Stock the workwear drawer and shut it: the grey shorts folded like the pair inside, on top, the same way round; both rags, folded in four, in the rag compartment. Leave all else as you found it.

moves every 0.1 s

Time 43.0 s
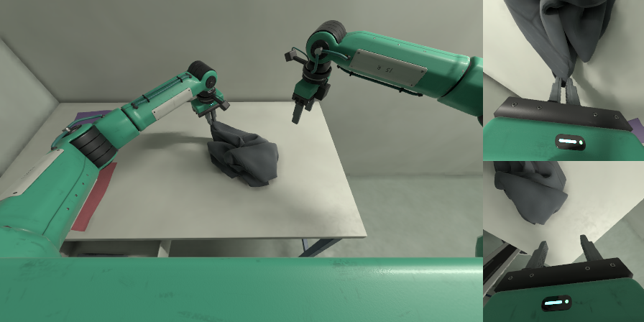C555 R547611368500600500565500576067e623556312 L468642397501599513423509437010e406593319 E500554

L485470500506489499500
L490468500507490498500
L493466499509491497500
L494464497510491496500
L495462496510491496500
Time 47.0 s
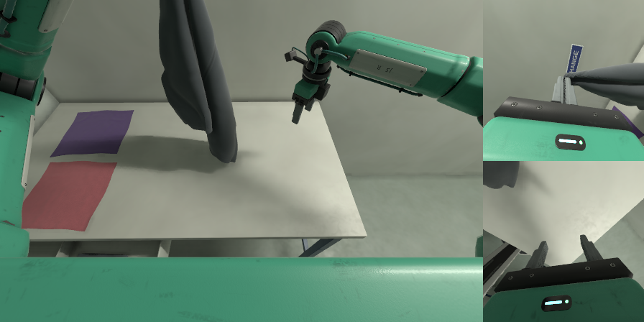C555 R547611368500600500565500576067e623557312 L469505372499521598500598479003e397550323 E500554

hold
E500488
E500463
E500435
E500418
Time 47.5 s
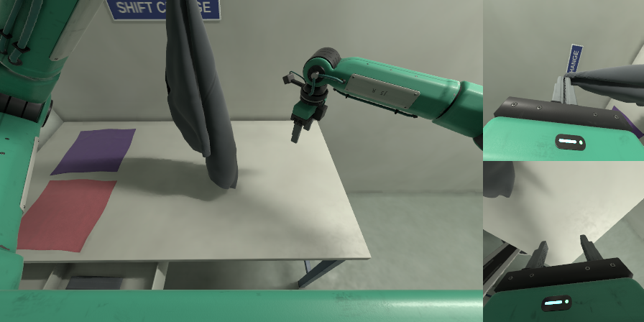C548 R547613366500600500565500576067e623559311 L470508370499521598500598479003e397552322 E500547

E500423
E500448
hold
hold
hold
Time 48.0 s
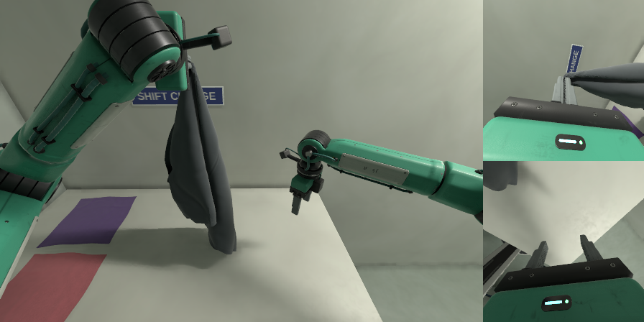C532 R548620364500600500565500576067e623566309 L470514368499521598500598479003e397559320 E500532

hold
hold
hold
hold
hold
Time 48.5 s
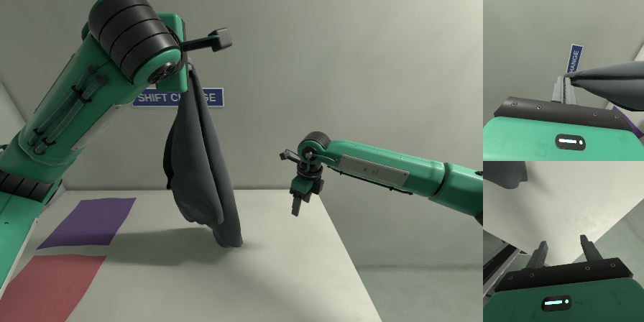C532 R548620364500600500565500576067e623566309 L470514368499521598500598479003e397559320 E500531

hold
hold
hold
hold
hold
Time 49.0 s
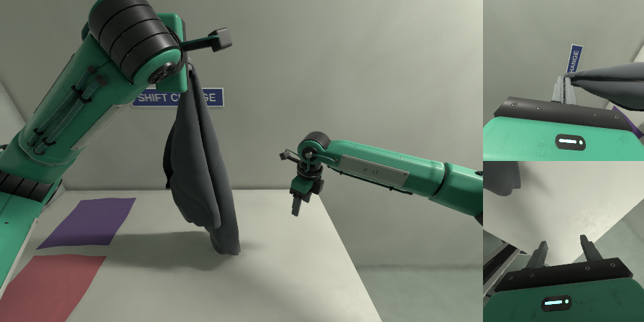C532 R548620364500600500565500576067e623566309 L470514368499521598500598479003e397559320 E500531

hold
hold
hold
hold
hold
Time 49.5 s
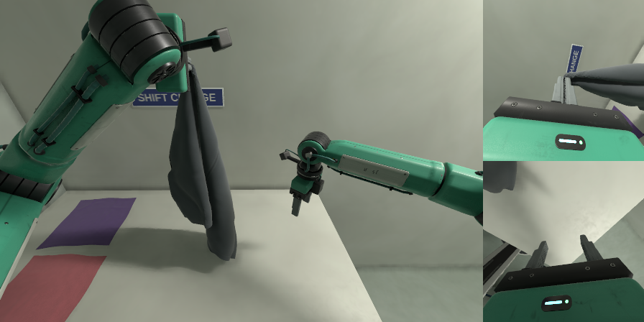C532 R548620364500600500565500576067e623566309 L470514368499521598500598479003e397559320 E500531

hold
hold
hold
hold
hold
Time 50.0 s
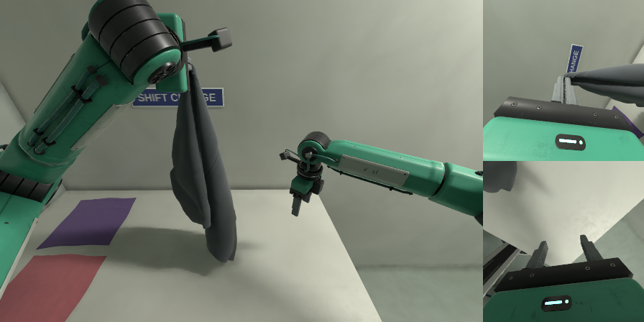C532 R548620364500600500565500576067e623566309 L470514368499521598500598479003e397559320 E500531

hold
hold
hold
hold
hold
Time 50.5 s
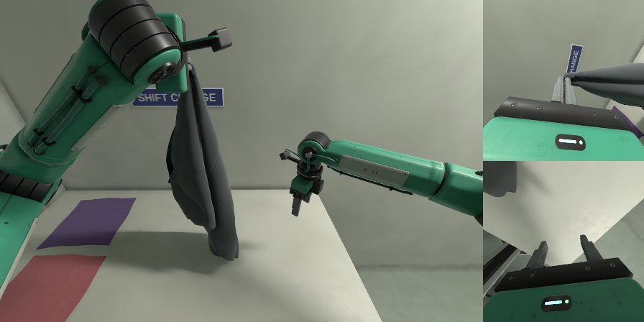C532 R548620364500600500565500576067e623566309 L470514368499521598500598479003e397559320 E500531

hold
hold
hold
hold
hold
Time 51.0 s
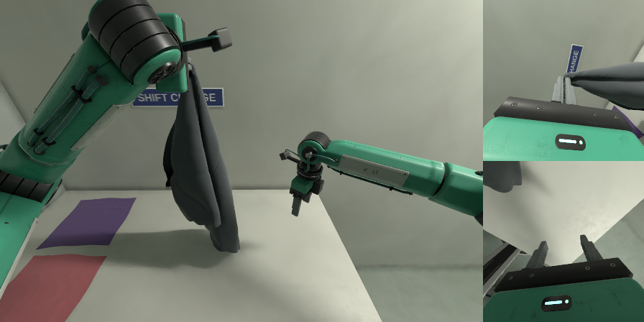C532 R548620364500600500565500576067e623566309 L470514368499521598500598479003e397559320 E500531

hold
hold
hold
hold
hold
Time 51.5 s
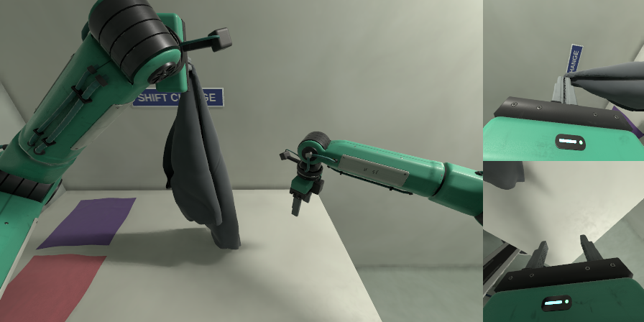C532 R548620364500600500565500576067e623566309 L470514368499521598500598479003e397559320 E500531

R499499498500500501500
R496499497499501502500
R493500495498502504500
R489500494497503507500e499502501
R486499492496504509500e500502500
